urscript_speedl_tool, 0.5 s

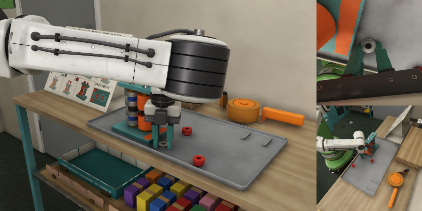R 12 416 763, 0 100 0, 99 0 -16, 28. Camera 432, 0 37 93, 100 0 0

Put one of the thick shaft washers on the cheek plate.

speedl(in_tool([-0.046, 0.036, -0.101, 0.00, 0.00, 0.00]), a=5)
rq_move(207)
